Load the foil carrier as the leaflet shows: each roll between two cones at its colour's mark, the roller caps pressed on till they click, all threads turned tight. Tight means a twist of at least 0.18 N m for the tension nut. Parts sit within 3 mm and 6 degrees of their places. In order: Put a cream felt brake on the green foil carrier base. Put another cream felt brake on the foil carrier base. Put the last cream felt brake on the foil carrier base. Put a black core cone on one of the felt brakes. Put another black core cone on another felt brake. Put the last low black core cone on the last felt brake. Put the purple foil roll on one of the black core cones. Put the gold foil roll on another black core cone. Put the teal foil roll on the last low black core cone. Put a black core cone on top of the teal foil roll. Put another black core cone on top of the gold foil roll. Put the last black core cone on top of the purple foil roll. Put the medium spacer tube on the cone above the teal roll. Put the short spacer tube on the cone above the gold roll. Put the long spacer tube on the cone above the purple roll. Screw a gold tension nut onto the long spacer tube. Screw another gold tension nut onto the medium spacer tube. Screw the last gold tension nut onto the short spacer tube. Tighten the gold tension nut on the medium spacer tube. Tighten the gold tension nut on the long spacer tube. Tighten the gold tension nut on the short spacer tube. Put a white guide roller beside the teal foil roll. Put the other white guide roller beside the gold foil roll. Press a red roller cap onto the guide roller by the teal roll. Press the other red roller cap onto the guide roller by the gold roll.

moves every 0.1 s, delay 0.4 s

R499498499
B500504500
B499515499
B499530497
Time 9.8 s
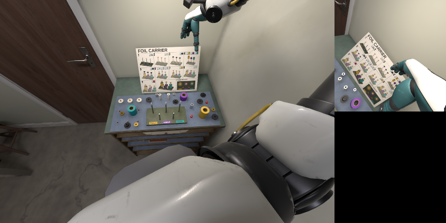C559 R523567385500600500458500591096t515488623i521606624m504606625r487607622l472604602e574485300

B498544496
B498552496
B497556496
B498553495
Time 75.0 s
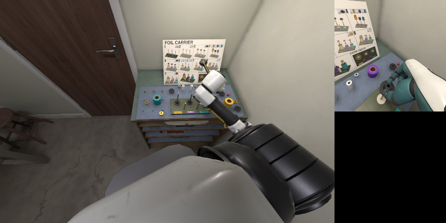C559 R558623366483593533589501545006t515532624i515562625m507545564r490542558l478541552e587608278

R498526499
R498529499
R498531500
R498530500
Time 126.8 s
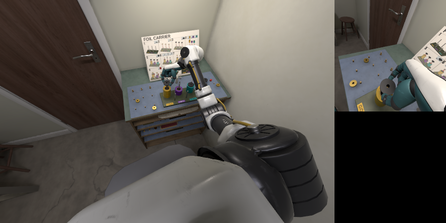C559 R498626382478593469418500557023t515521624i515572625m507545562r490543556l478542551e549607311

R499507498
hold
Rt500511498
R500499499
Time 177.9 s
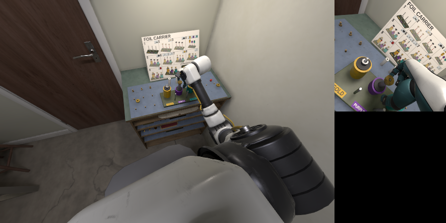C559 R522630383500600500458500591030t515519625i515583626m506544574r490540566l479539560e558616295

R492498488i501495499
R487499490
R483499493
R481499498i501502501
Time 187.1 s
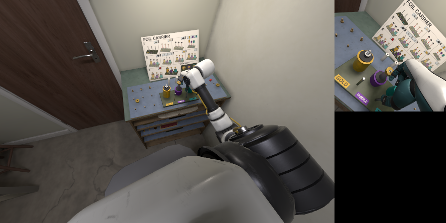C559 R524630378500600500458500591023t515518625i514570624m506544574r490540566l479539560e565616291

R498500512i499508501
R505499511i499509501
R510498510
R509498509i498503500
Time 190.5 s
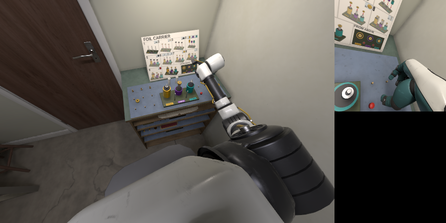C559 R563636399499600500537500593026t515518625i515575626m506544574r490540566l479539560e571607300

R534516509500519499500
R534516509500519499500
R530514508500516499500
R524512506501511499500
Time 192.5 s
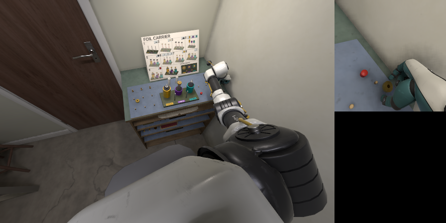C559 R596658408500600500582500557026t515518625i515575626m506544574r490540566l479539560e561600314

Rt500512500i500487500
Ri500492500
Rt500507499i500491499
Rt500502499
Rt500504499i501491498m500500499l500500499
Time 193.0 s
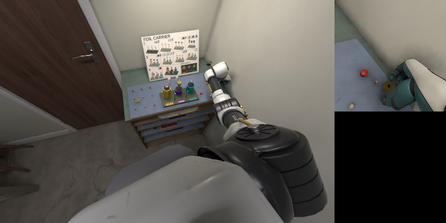C559 R596658408500600500582500557024t515519625i515573626m506544574r490540566l479539560e561600314

Rt501510498i502488497m500500497r500500497l500500498
Rt501513497i502487497l501500497
Rm500500497r500500497l501501497
Rt501514496m500500497r500500497
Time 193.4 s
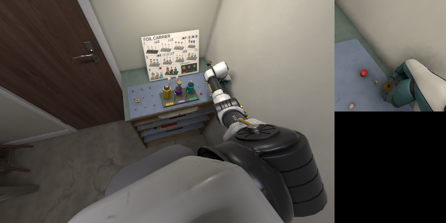C559 R596658408500600500582500557013t515527624i515565626m506544574r490540566l479539560e561600314

Ri502488496m500500497r500500497l501501498
Rt501512497m500500497r500500497l500500498
hold
Ri502487496m500500497r500501497l500500498
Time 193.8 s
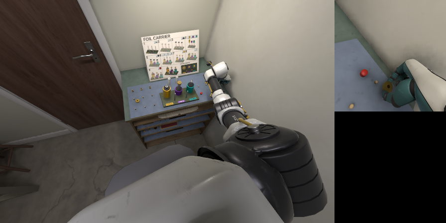C559 R596658408500600500582500557011t515527624i515564626m507544571r490540562l479539556e561600314

R495494497500499500500
R488488496500497500500m500500497l500501498
R480481493500492500500m500500497r499501498
R474477491500486500500
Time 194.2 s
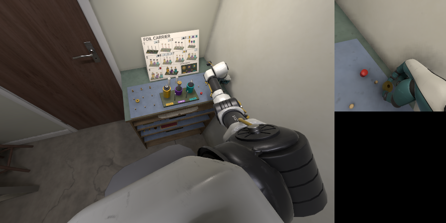C559 R596658408500600500582500557011t515528624i515564626m507544567r491540559l479540554e561600314

R471475490500482500500
R470474490500481500500m500501499r500502499l500501499
R469475490500480500500
R469476490500480501500
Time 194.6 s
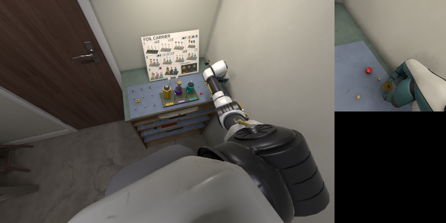C559 R590653407500600500577500563011t515528624i515564626m507544564r490541557l478541552e563603310

R469476491500481501500
R469475491499481500500
R469476491499481500500
R469476491500481501500
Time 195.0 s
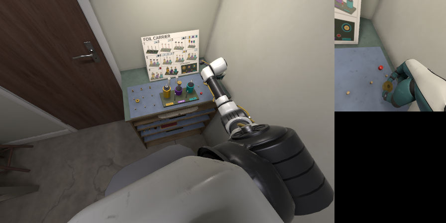C559 R578644403501600500557499582011t515528624i515564626m507545562r490543556l478542551e570606303

R468476491500480501500
R468477491500481500500
R467477491500481500500
R467479490500481501500
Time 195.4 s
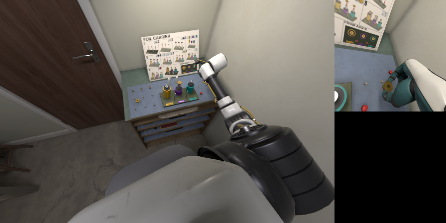C559 R565635400501600500533500594011t515528624i515564626m507545562r490543556l478542551e573606300

R467482490500481501500
R468486491500482500500
R474493492500486500500
R483502495500492500500
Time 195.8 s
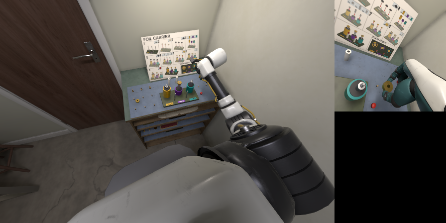C559 R552626396501600500506500600011t515528624i515564626m507545562r490543556l478542551e574606300

R492506497
R497503498
hold
R499498499
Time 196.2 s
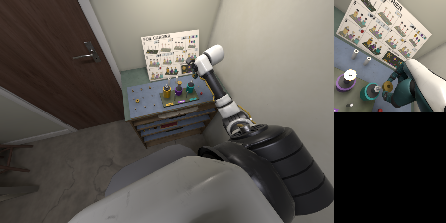C559 R541622393500600501484499599011t515528624i515564626m507545562r490543556l478542551e571607301

hold
R499500499
R498502499
R498504498
R499504499
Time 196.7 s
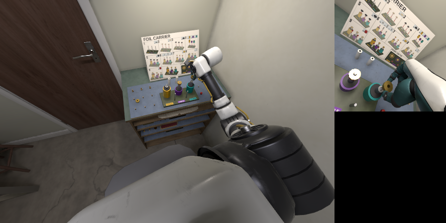C559 R539624393500600500483500598011t515528624i515564626m507545562r490543556l478542551e570608300

R500505499
R500506499
R499506498
R499505499
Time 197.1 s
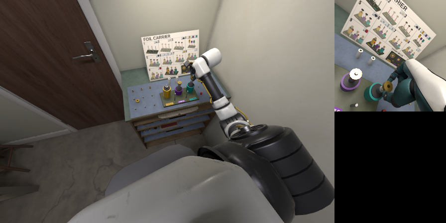C559 R539625393500600500483500599011t515528624i515564626m507545562r490543556l478542551e569609300

R499503499500509500500
R499501499500523500500
R499499499500533500500
R499498499500536500500
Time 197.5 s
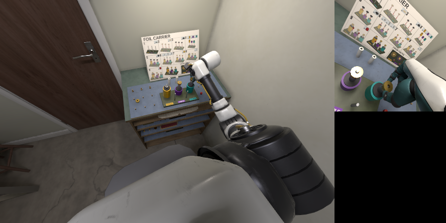C559 R539628393500600500483500598011t515528624i515564626m507545562r490543556l478542551e569610298

R499499499500528500500
hold
R499498499500504499500
Rt504512497
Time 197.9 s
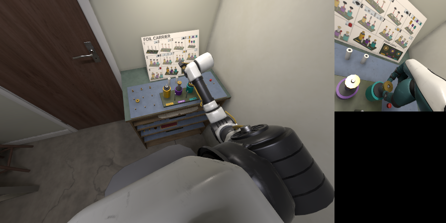C559 R539629393500600500516500599012t515528624i516564626m507545562r490543556l478542551e560614298

hold
hold
hold
R498499498t502509498i501491498
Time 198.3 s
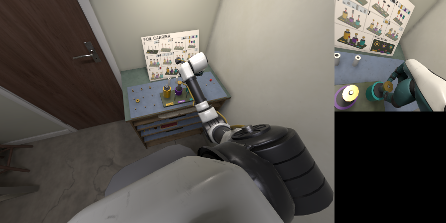C559 R539629393500600500534500594012t514528624i516564626m507545562r490543556l478542551e551615299

R498499496t500502500i500497500
R498499493t500498500i500501500
R498499489t500496500i500502499
R501499484t500493500i500504499m500500501
R505499480t500492500i500506499m500499505r500499502l500499501
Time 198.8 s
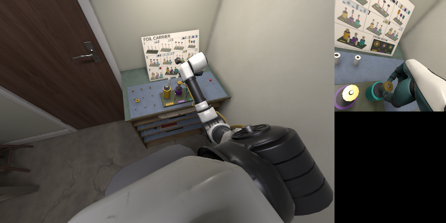C559 R539629393500600500534499594012t515528624i515564626m507545562r490543556l478542551e550616299

R506499480i501501498m500499506r500498506l501498505
R503499482m500500506r500498504l500499504
R496499487i501493499m499500506r500498506l500500504
R491499491i501492499m499500505r500499505l500499504
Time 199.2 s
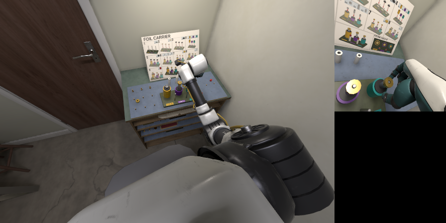C559 R539629388500600501534499594023t515523624i514578626m507545563r490543556l478542551e552617296

R486498496i501493500m500499504l501498503
R484498501i501497500m500500502l501499503
R483498507i502497501r500500501
R485499511i501502501r500500501
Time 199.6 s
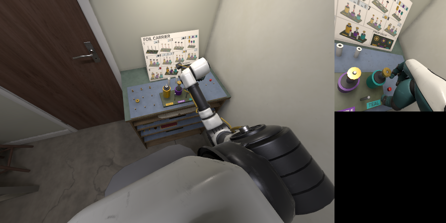C559 R540629383500600501534499594027t515519624i515577625m506544571r490540562l478540556e555618293

R491500513i500506501
R496500513i500508501
R504499512i499508501
R509499508i499508501
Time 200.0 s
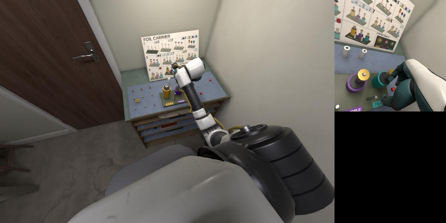C559 R534629384500600501534499594022t515519624i516568624m506544574r490540565l479539559e548620293

R513498502i499506501
R515498496
R516498492i498501500
R513499488i498496500
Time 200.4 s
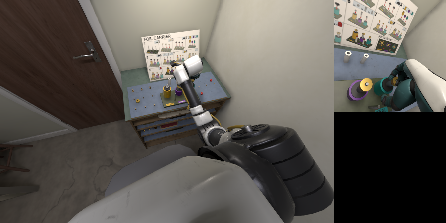C559 R534630388500600500534500594025t515519624i516574625m506544574r490540566l479539560e546618296

R508498486i498493500
R502498486i500492500
R496498488i501492499
R491498491i501494499
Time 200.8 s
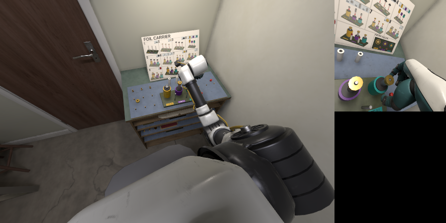C559 R539630387500600501534499594030t515519624i515583626m506544574r490540566l479539560e552617296

R487499496i501495499
R484499501
R483499507
R485499511i501503501
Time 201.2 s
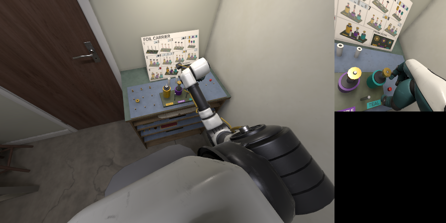C559 R540630383500600500534499594026t515518624i514576626m506544574r490540566l479539560e556618293

R490500514i500506501
R496501514i500508501
R504500512i499509501
R509499507i499508501
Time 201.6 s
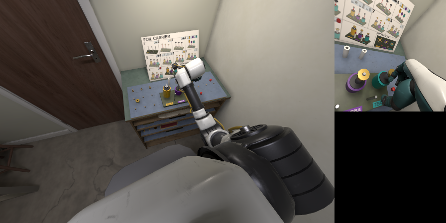C559 R535629384500600501534499594022t515518624i515567624m506544574r490540566l479539560e549620293

R513498502
R516498497i498506500
R517498492i498502500
R514498488i498497500
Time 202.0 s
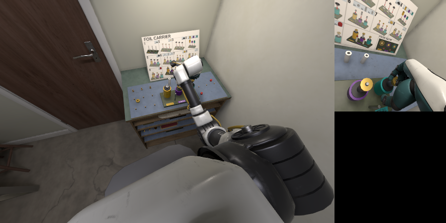C559 R534630388500600500534500594024t515519624i516572625m506544574r490540566l479539560e546618296

R508498486i499494500
R502498486i500493500
R495499488i501493499
R491498492i501494499
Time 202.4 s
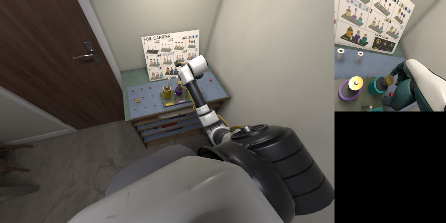C559 R539630387500600500534500594030t515519624i515583626m506544574r490540566l479539560e552617295

R487499497
R484498501i501496500
R482499507
R485500511i501502501
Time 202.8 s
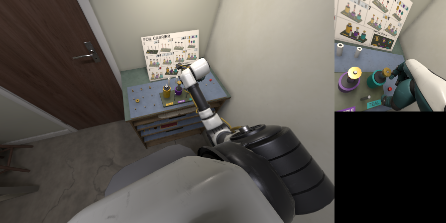C559 R540630383500600501534499594027t515518624i514577625m506544574r490540566l479539560e556618292

R491501514i501505501
R497500514i500508501
R503500512i500509501
R509499508i499510501
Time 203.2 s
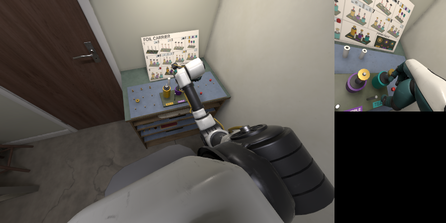C559 R534629384500600501535499594022t515518624i515567624m506544574r490540566l479539560e548620293

R513499503i499508501
R515498498i498505500
R516498492i498501500
R513498488i498497500
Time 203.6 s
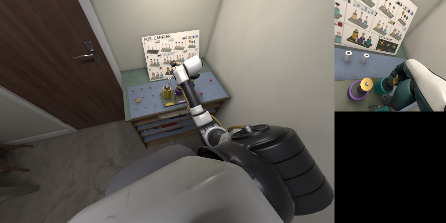C559 R534630388500600500534500594025t515519624i517573625m506544574r490540566l479539560e546618296

R508498486i498494500
R502498486i500492500
R496498488i500492499
R491498492i501493499
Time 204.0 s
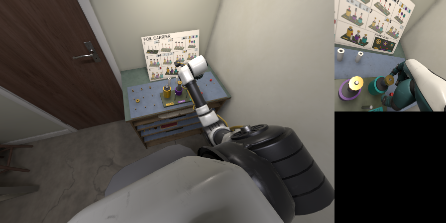C559 R539630387500600500534500594030t515518624i515583626m506544574r490540566l479539560e552617295

R487499497
R485499501i501495500
R488499502i501498500
Ri501502501
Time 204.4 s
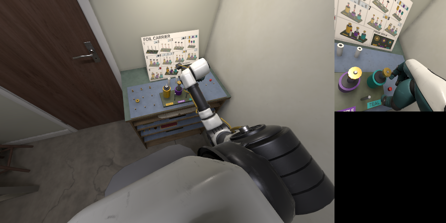C559 R540630383500600500534499594027t515518624i513577625m506544574r490540566l479539560e555618292

R498500502i501504501
Ri501506501
Ri500507501
R497500504i500509501
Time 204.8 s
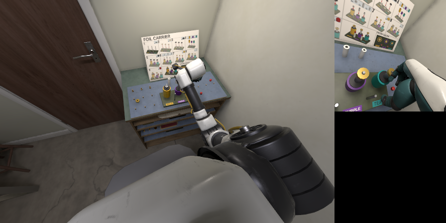C559 R536630383500600501534499594023t515518624i515569625m506544574r490540566l479539560e550620292

R492500508i499510501
R491500512i499511501
R494501514i499512501
R501501513i499513501
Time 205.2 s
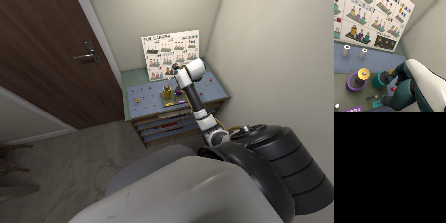C559 R536630383500600501534499594022t515519624i516568625m506544574r490540566l479539560e550620293

R508500511i498512501
R513498505i498508500
R515498500
R513497494500500500500i499499499
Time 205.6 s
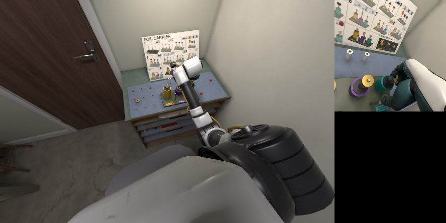C559 R533630387500600500534500594025t515519624i516573625m506544574r490540566l479539560e546619295

R511498490i500495500
R508498488i501492500
R504499487i501491500
R499498488i501491500
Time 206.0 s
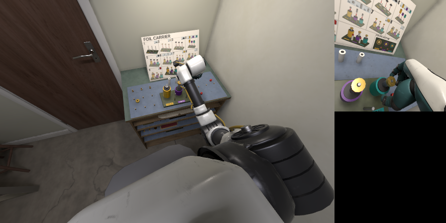C559 R538630388500600500534500594030t515519624i514583626m506544574r490540566l479539560e549617296

R493498489i501490499
R488498494i501493499
R484499499
R483499504i502496500
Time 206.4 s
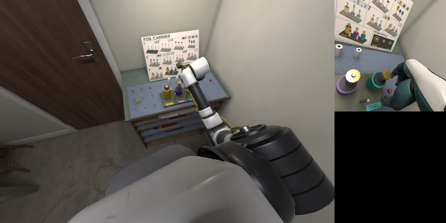C559 R541630384500600500534500594028t515518624i514579626m506544574r490540566l479539560e556618293

R483499509i502501501
R488500513i501504501
R494500514i500507501
R501499512i499507501
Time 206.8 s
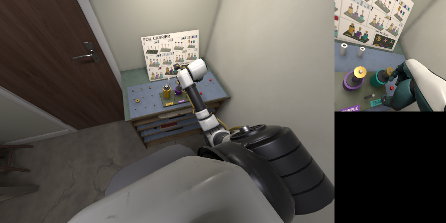C559 R536630383500600500534500594022t515518624i515568624m506544574r490540566l479539560e552619292

R507499509i499509501
R511498504i499506500
R514498499i498506500
R516498494
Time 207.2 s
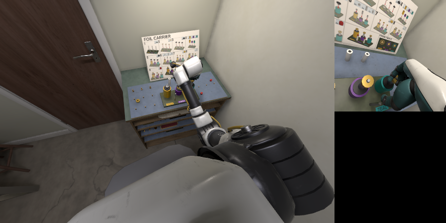C559 R533630387500600500534500594023t515519624i517569625m506544574r490540566l479539560e546619295

R514499489i498499500
R510498486i498495500
R504498485i499493500
R498498487i500493500
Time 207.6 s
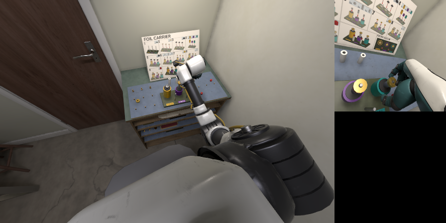C559 R537630389500600500534500594029t515519624i516581626m506544574r490540566l479539560e550617296

R492499490i501494500
R488498495i501495499
R485499499
R483499504i501496499
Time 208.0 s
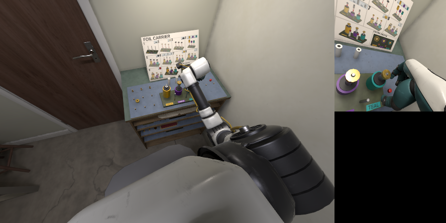C559 R541630384500600500534500594027t515518624i514578626m506544574r490540566l479539560e556618293

R483499509i501500500
R487500513i501504501
R494500515i500507502
R501500513i500508502
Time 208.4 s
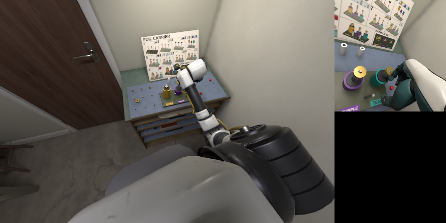C559 R537630382500600500535500594023t515518624i514570624m506544574r490540566l479539560e552619292

R507499509i499507501
R512499504i499507501
R515498499i498507500
R516498494
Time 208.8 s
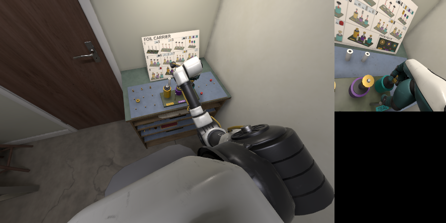C559 R533630387500600500534500594023t515519624i516570625m506544574r490540566l479539560e546619295

R515499489
R510498486i498495500
R504498485i499492500
R498498488i500493500
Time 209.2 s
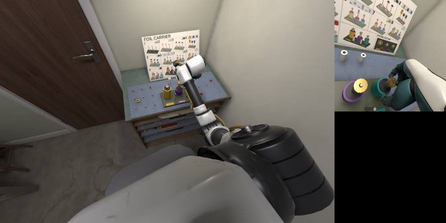C559 R537630389500600500534500594029t515519624i516581626m506544574r490540566l479539560e550617296

R493499490i501493499
R489499495i501495499
R485499499i502495499
R483498504i502496500
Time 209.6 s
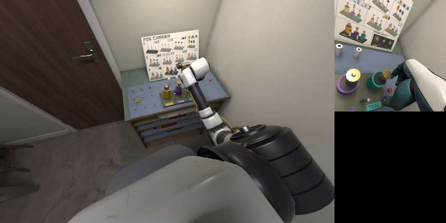C559 R540630384500600500534500594028t515518624i514578626m506544574r490540566l479539560e555618293

R483499510i501500500
R488500513i501504501
R494501514i500507501
R501500513i499509502
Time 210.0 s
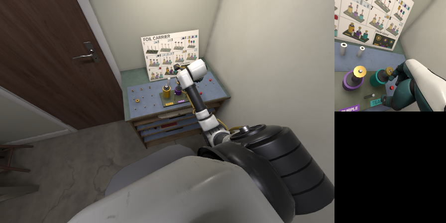C559 R536630382500600500535500594023t515518624i515570624m506544574r490540566l479539560e552619292

R507499510i499508501
R512498504i499508501
R515498499i498507501
R513498499i498506500
